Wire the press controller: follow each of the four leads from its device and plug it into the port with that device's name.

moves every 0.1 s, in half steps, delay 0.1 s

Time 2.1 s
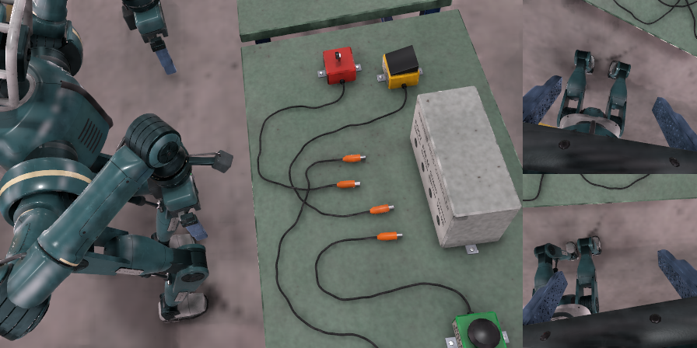C559 R442692352500600500527500404110e390655301 L427680436500600500527500404110e381638494

hold
B505500500
B518500500
B534500500
B546500500
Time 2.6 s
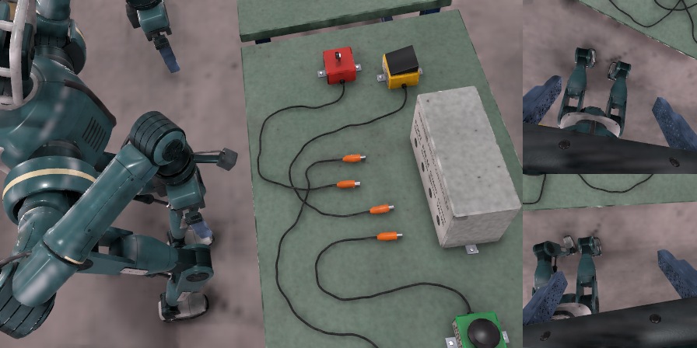C559 R446691353500600500527500404110e393655302 L430679437501600500527500404110e384638495

B551500500
B549500500
B540500500
B525500500
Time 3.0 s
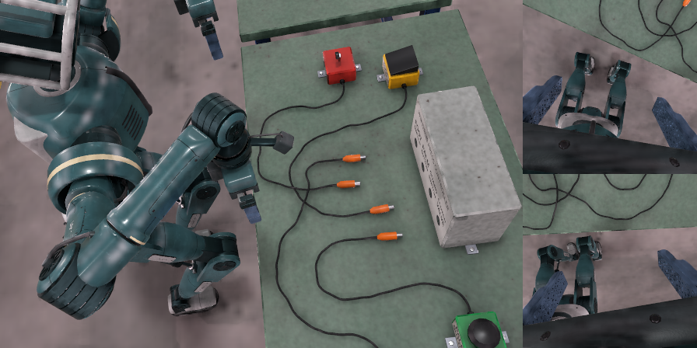C559 R470692359500600499527500404110e417655308 L454680443500600500527500404110e408638501

hold
hold
hold
hold
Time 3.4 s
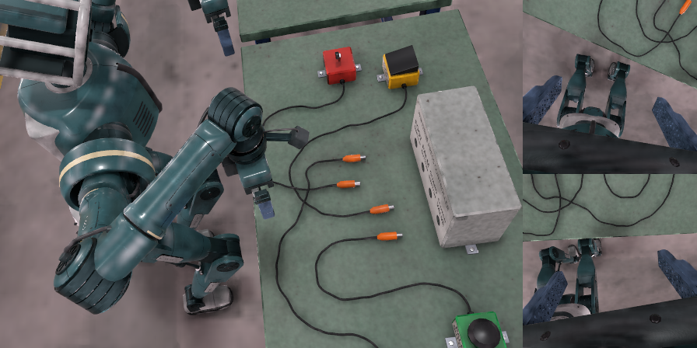C559 R471692359500600500527500404110e419655309 L455680443500600500527500404110e410638502

hold
hold
hold
hold
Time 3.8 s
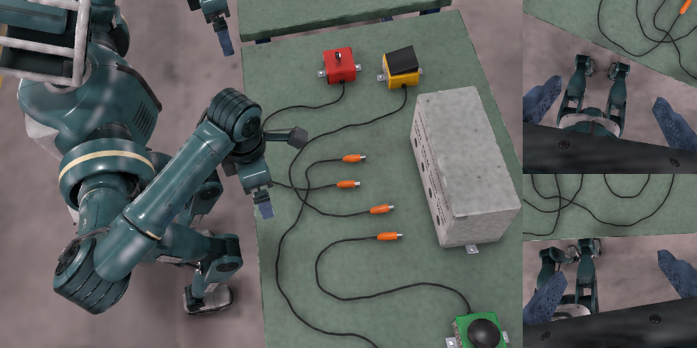C559 R471692359500600500527500404110e419655309 L456680443500600500527500404110e410638502

R502502496500502500500
R505508485501506497500
R508514474501512497500
R514522464501516497500
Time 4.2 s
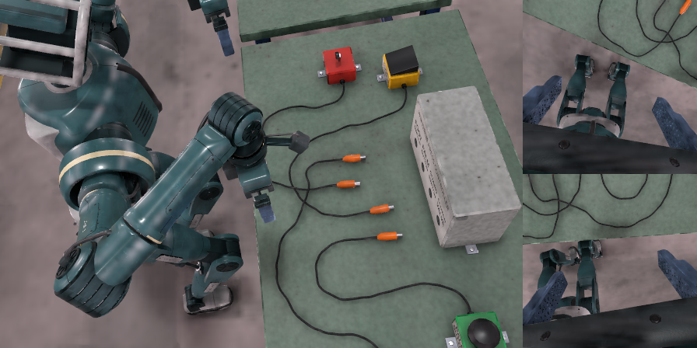C559 R472693357501600500523500403110e419656308 L456680444500600500527500404110e410638502

R518530455502520496500e490530478
R520540447502524496500e487540473
R521550444502526496500e490550471
R523562443502528496500e492560470
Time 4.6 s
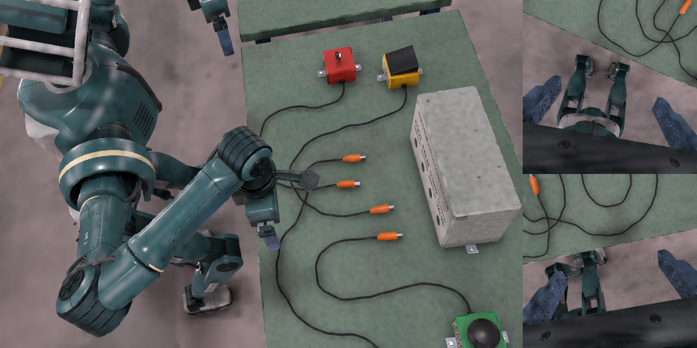C559 R477702346504600502505502400110e416667301 L456680444500600500527500404110e410638502

R523574448502528496500e495570471
R525586456502528496500e500576475
R527594466501526497500e507584480
R527600482499522498500e515586487
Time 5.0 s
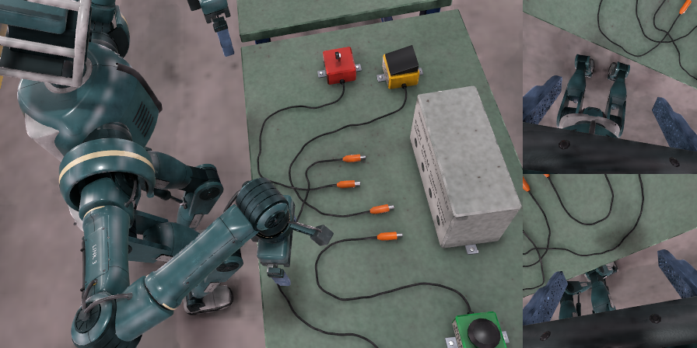C559 R483720336507600503484505401110e417684296 L456680444500600500527500404110e410638502

R529606502499518498500e527588494
R532606521499514498500e532590504
R534604540498508497500e542586513
R536596560496504493500e548578523
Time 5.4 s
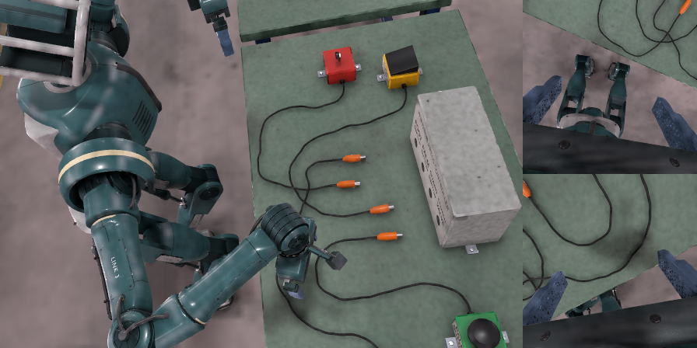C559 R490743340509600502473505404110e424703297 L456680443500600500527500404110e410638502

R537582578495500491500e556572533
R535572590496494489500e562562543
R536558599494490485500e562552548
R533544606494488481500e560546553
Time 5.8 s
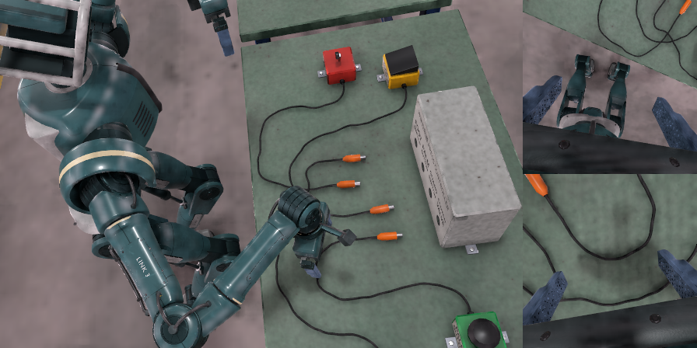C559 R497757356516599500475504403110e433714303 L456680444500600500527500404110e410638502

R530532609493486479500e559534554
R525522608494486478500e557520555
R521510601494484478500e551514554
R517502594497484479500e546506552
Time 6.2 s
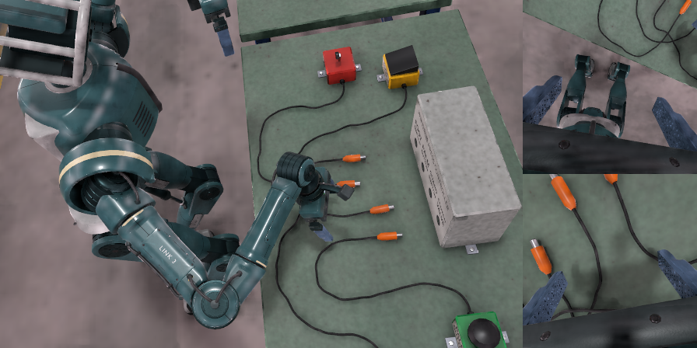C559 R503764382533594497487501401110e450723318 L456680444500600500527500404110e410638502

R512498585498486480500e540500546
R508496574496486481500e535498542
R506494559497488483500e526498533
R503492546499492487500e519496526
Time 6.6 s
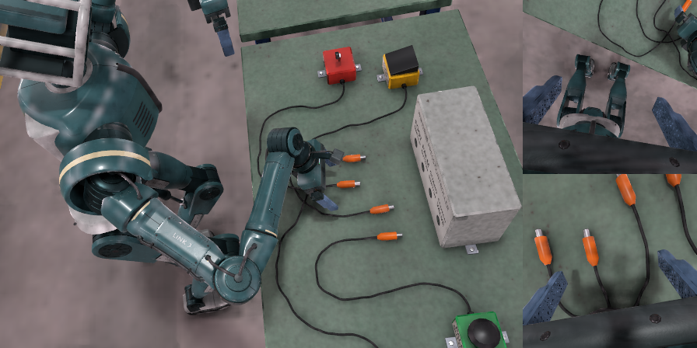C559 R505763397545589498496500400110e456723326 L456680444500600500527500404110e410638502

R502494531500494491500e513496518
R500498516
R500500504
hold
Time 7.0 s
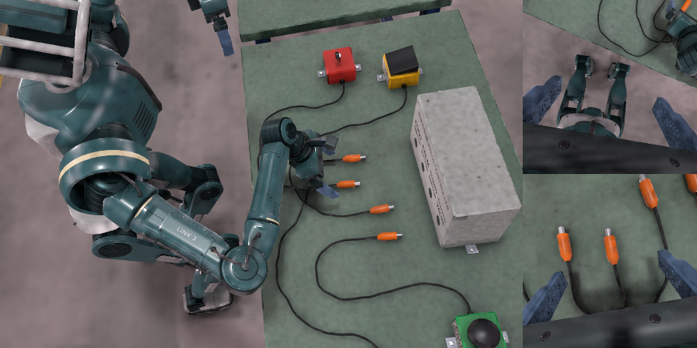C559 R506762403550587500500500400110e459722330 L456680444500600500527500404110e410638502

hold
R506510499500500500460
R512518498500500500460
R514522497500500500460
R512520498500500500460
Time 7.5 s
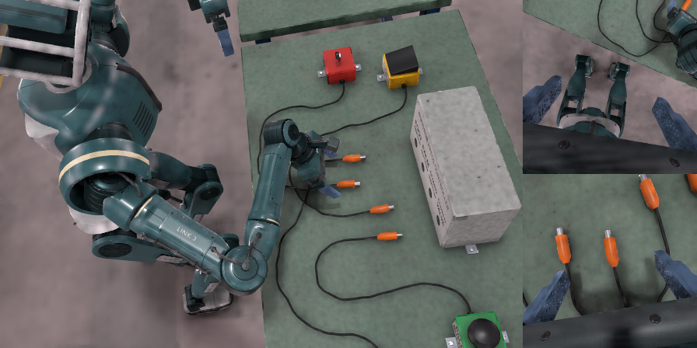C559 R507764402550587500500500400094e459723331 L456680444500600500527500404110e410638502

R513520499500500500460
R515520498500500500460
R515522498500500500462
R515524498
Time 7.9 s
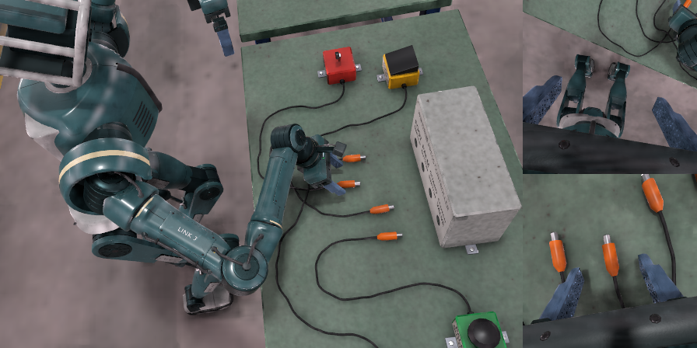C559 R511769402550587500499500400058e459725331 L456680444500600500527500404110e410638502

R518530499
R520534498
R513522499
hold
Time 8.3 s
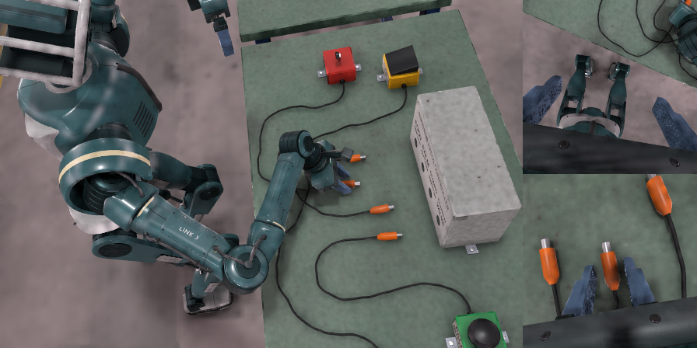C559 R515775402550587500499500400034e459726332 L456680444500600500527500404110e410638502

hold
R500502500500500500467
hold
hold
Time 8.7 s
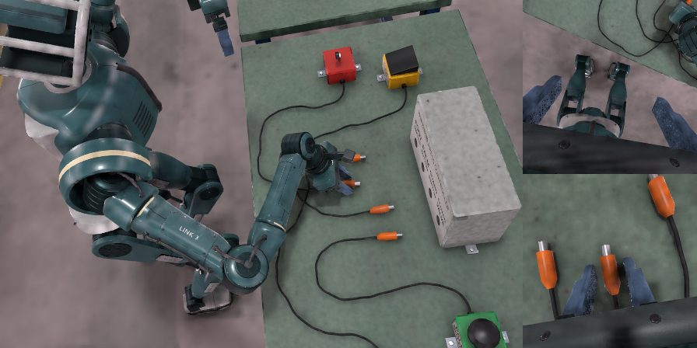C559 R515775402550587500500500400025e459726332 L456680444500600500527500404110e410638502

hold
R501502497
hold
hold
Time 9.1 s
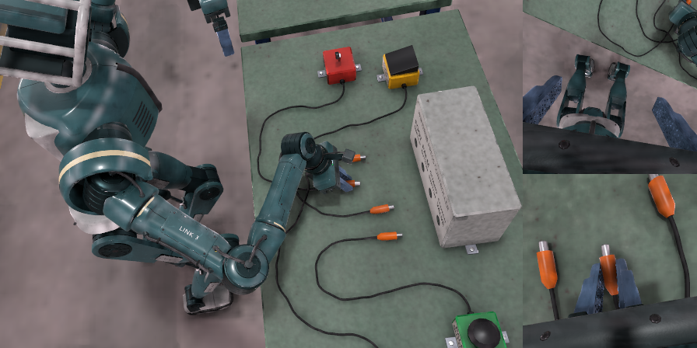C559 R515775402550587500500500400016e459726332 L456680444500600500527500404110e410638502

hold
R514482497
R531464494
R552456482500498500500
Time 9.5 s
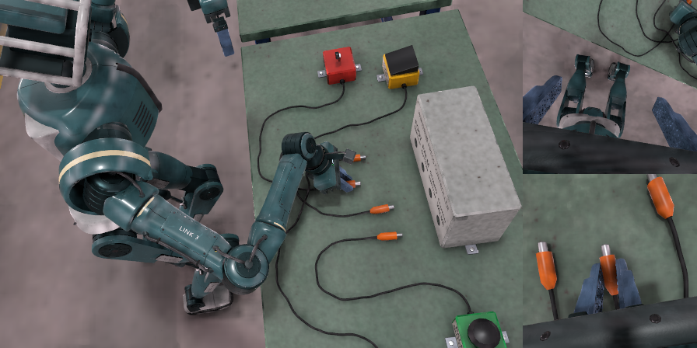C559 R516774402550587500499500400016e459726332 L456680444500600500527500404110e410638502

R568464470500494500500
R577476458500492500500
R580486454500492500500
R579492453500492500500
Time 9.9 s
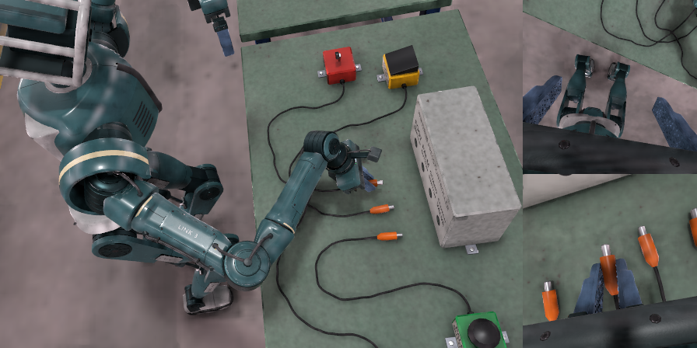C559 R529767396549587501503500400017e461721332 L456680444500600500527500404110e410638502

R573494458502494499500
R558496469502496499500
R542496481499498498500
R521498493
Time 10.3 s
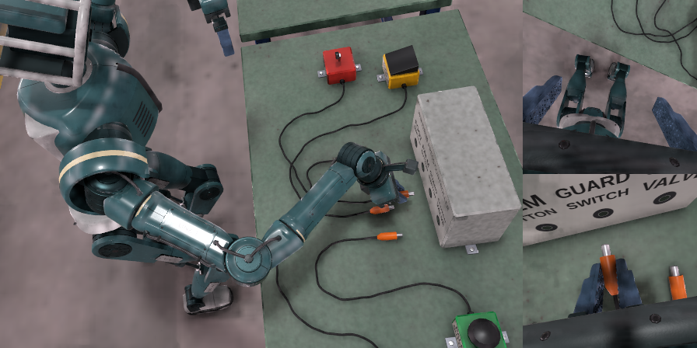C559 R545766387549587504508501400017e463719334 L456680443500600500527500404110e410638502

R506500499
hold
hold
R510500501499500503500
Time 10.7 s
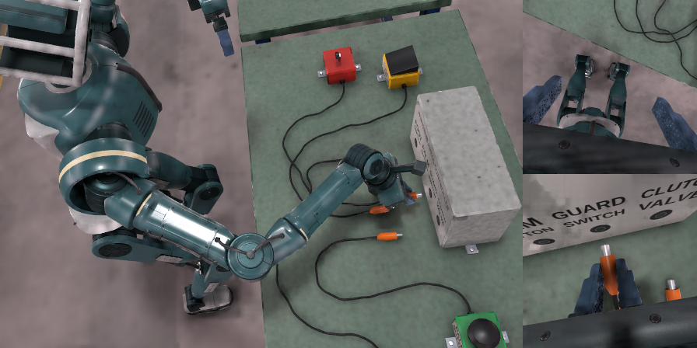C559 R548765386550587504508500400017e463719335 L456680444500600500527500404110e410638502

R522498501500498504500
R521498504
R518498503500500500500
R517500502
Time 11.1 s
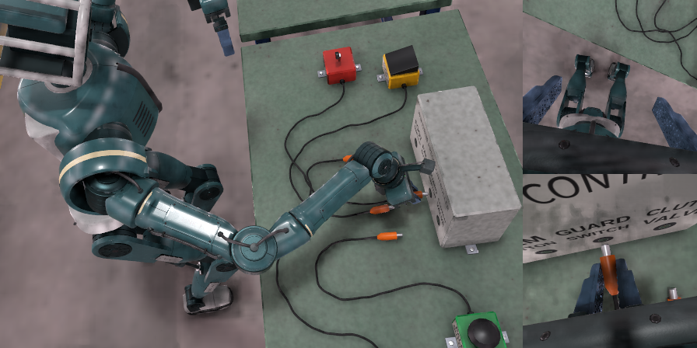C559 R552765387548588504509500400017e466718340 L456680444500600500527500404110e410638502

R516500500
R514500501
R519500501
R521500500
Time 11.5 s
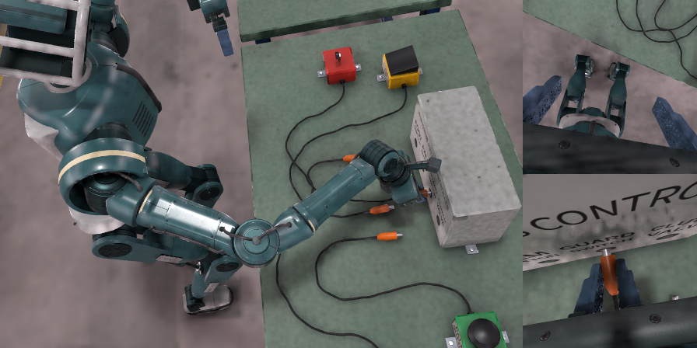C559 R555765387547588504509500400017e467717343 L456680443500600500527500404110e410638502

R521500500
hold
R513500499
hold
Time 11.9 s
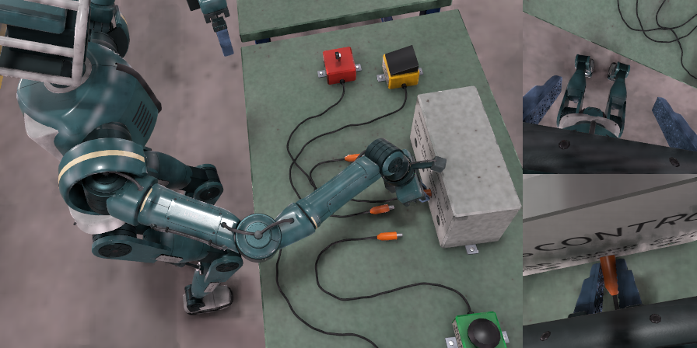C559 R556765387547588504509500400017e468717344 L455680444500600500527500404110e410638502

hold
R504500500
R499500498
R497500499
R497500499
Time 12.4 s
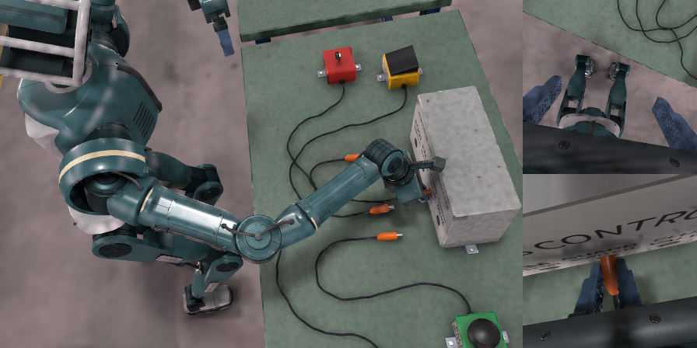C559 R556765387548588504509500400017e467717343 L456680444500600500527500404110e410638502

R497500499
hold
R497500499500500500518
hold
hold
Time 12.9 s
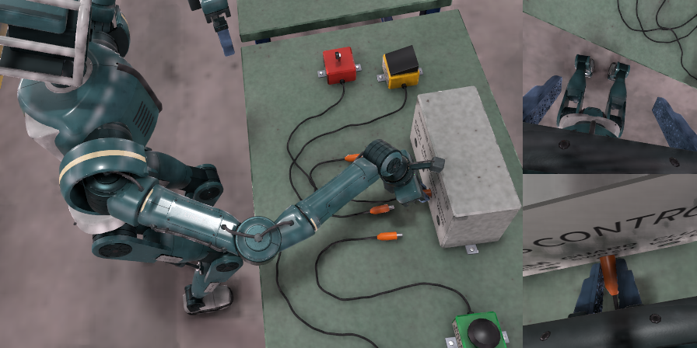C559 R556765387548588504509500400025e467717343 L456680444500600500527500404110e410638502

hold
hold
hold
R483478498
R461458497
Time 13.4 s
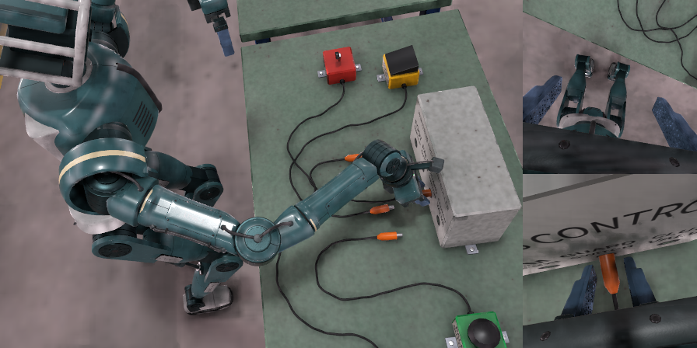C559 R556765387548588504509500400035e467717343 L456680444500600500527500404110e410638502

R433466492500498500500
R411490489500496500500
R400506486500496500500
R401510488502496499500
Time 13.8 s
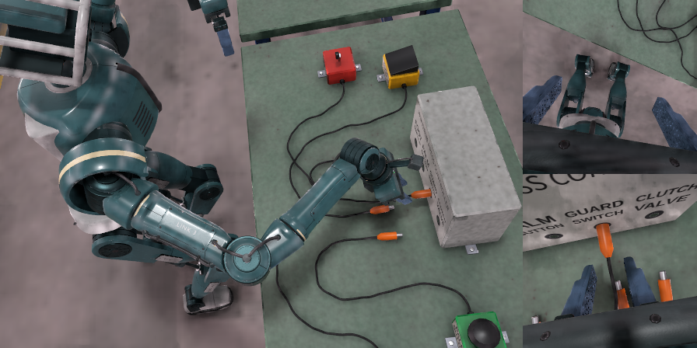C559 R540759385549587505511500401035e459716326 L456680444500600500527500404110e410638502

R419508491502496499500
R440506493
R468506496
hold
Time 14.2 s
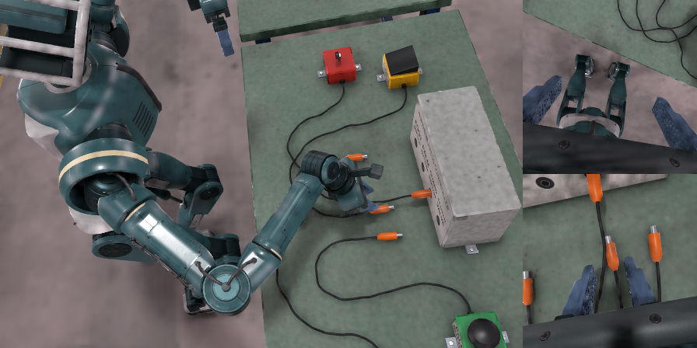C559 R524760383550586507513500401035e452716318 L456680444500600500527500404110e410638502

hold
hold
R518504478500496496500
R536510459500494491500
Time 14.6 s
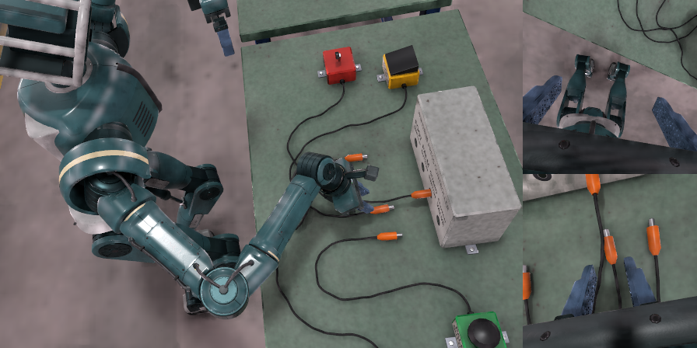C559 R524761383550587507513500401035e452716318 L456680444500600500527500404110e410638502

R542528465500496493500
R540542486
R530542508
R518532520
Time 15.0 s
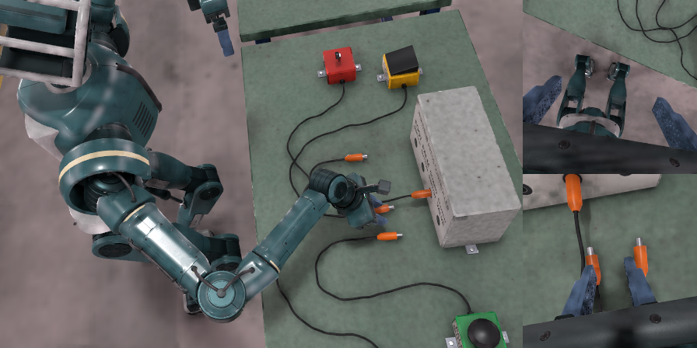C559 R532766376553584508516500401035e451717317 L456680443500600500527500404110e410638502

R505518529
R498510536
R493518527
R491530512
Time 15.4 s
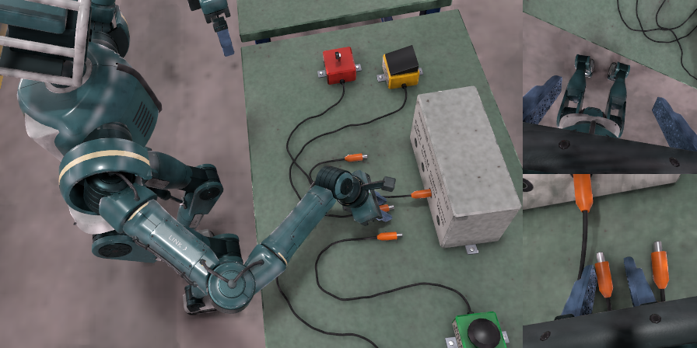C559 R534771383553584508515500401035e455721323 L456680444500600500527500404110e410638502

R493524504
hold
hold
R499500498500500500466
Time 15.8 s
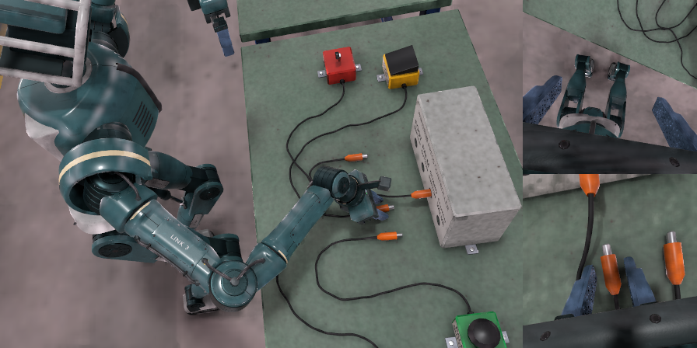C559 R533775384553584508515500401035e454722323 L456680443500600500527500404110e410638502

hold
hold
hold
hold
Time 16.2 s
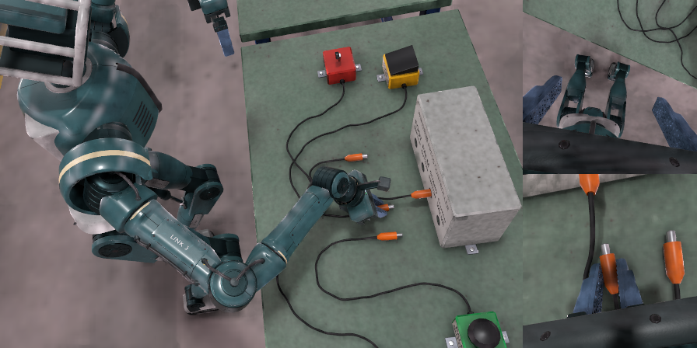C559 R533775384553584508515500401017e454722323 L456680444500600500527500404110e410638502

hold
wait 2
R501474502
R502448503
R505432518
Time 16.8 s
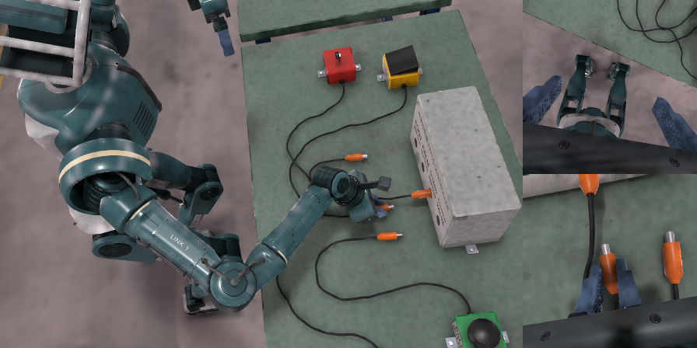C559 R533773384553584508515500401017e454721323 L456680443500600500527500404110e410638502

R509434536500502500500
R516458565500504500500
R523486584500506500500
R523500593500506500500
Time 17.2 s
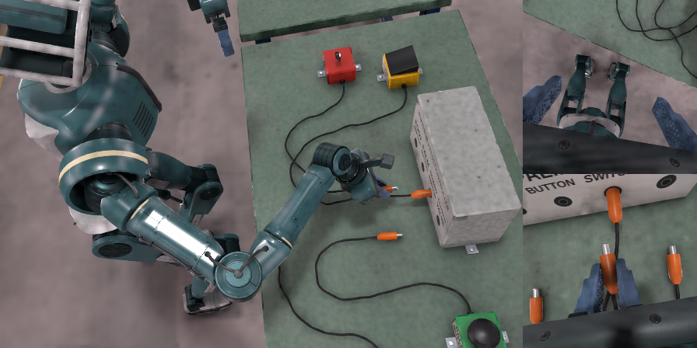C559 R535761391553584508514500401017e459718328 L456680443500600500527500404110e410638502

R524500595500506500500
R527506591
R530512582499502498500
R528520560499502498500
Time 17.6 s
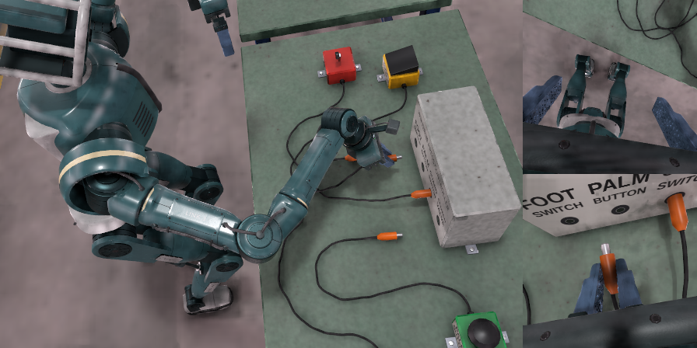C559 R541762414553585505510500400017e469719352 L456680444500600500527500404110e410638502

R524520537
R514512517502500499500
hold
hold
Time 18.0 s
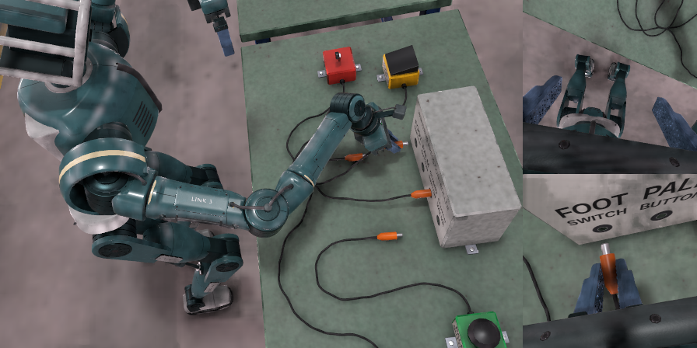C559 R545765421553585504509500400017e470720359 L456680444500600500527500404110e410638502

hold
R511502499500502500500
R522504499499502498500
R522502501
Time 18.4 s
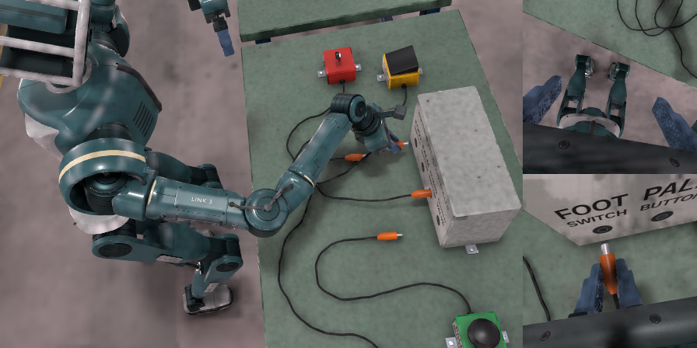C559 R546765421553584504508500400017e470720359 L456680444500600500527500404110e410638502

R517500502
R517498502
R514498501
R516500500
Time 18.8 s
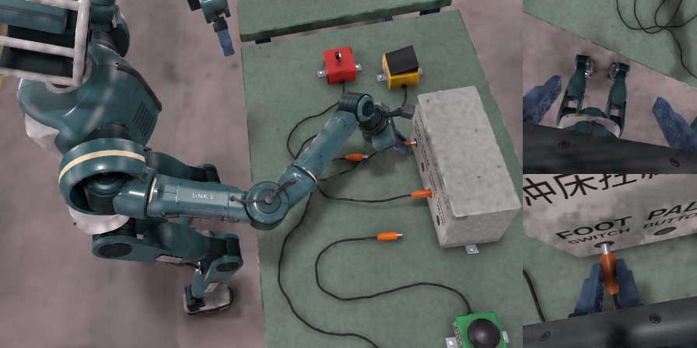C559 R550765422554584504508500400017e471719363 L456680444500600500527500404110e410638502

R519500501
R521500500
R521500500
R521500500
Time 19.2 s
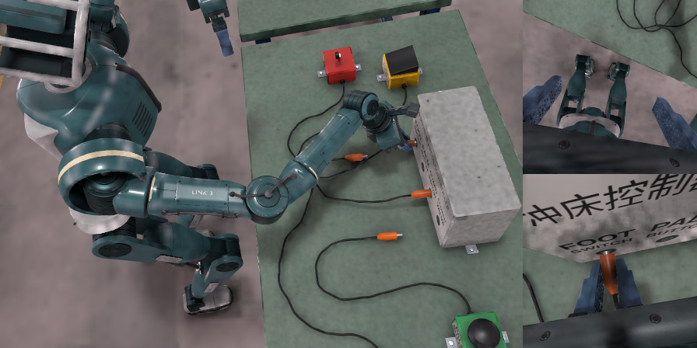C559 R552765422553585504508499400017e471718366 L455680443500600500527500404110e410638502

hold
hold
hold
R504500500
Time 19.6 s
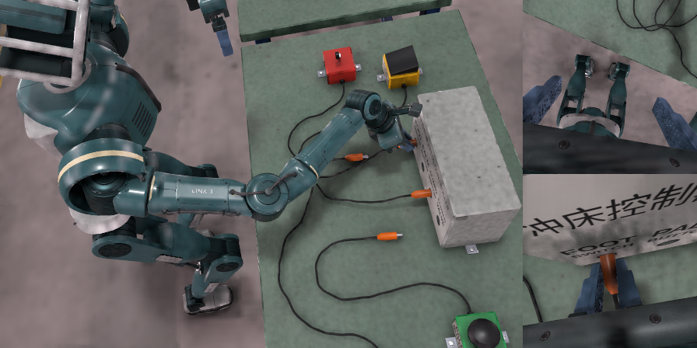C559 R553765422553585504508500400017e471718366 L455680443500600500527500404110e410638502

R499502498
R496500498
hold
R497500499
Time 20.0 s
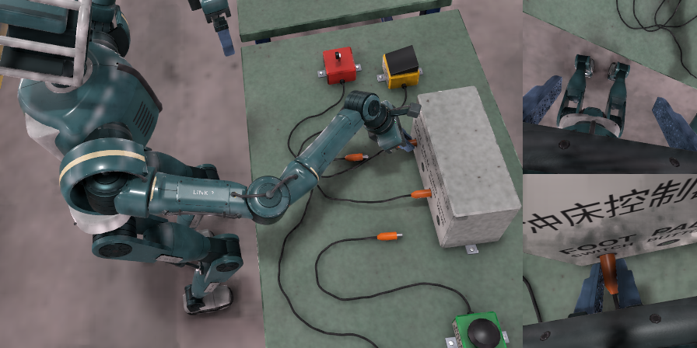C559 R553765422554584504508500400017e471719365 L456680444500600500527500404110e411638502

R497500499500502500500
hold
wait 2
R496500498500500500518
hold
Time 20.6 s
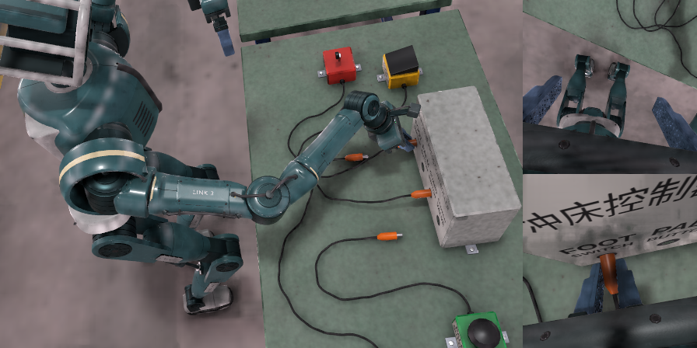C559 R553765422554584504508500400017e471719365 L456680444500600500527500404110e410638502

hold
hold
hold
hold
R486480496
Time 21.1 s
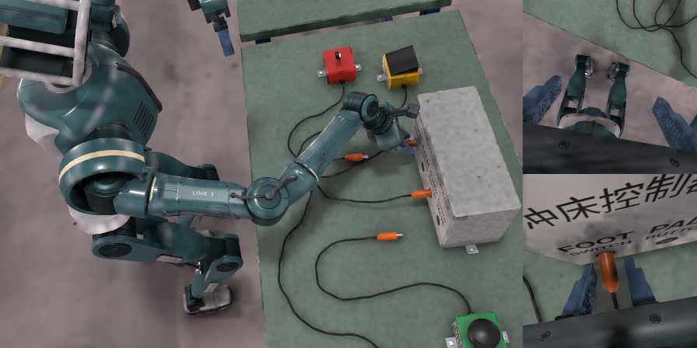C559 R553765421554584504508500400035e471719364 L456680444500600500527500404110e410638502

R472462488e499496466
R463468459501502502500e490504439
R458488427e485502417
R460498410500504504500e474504406
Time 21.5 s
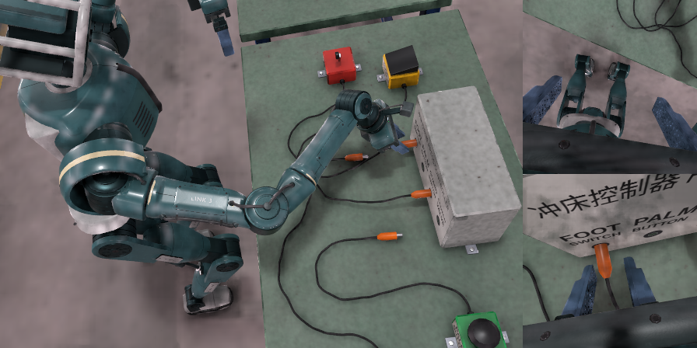C559 R547760417554584504507500400035e470719357 L456680444500600500527500404110e410638502

R461504407e469502409
R462504409500502504500e465500414
R461504407500504504500e461492416
R461504407e456492419
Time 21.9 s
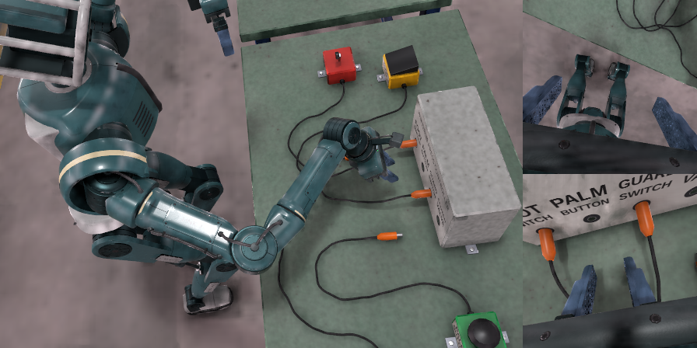C559 R539759398553585503505500400035e464719337 L456680444500600500527500404110e410638502

R461504407499502503500
R462504409500504504500
R466502416
R473502433499502503500
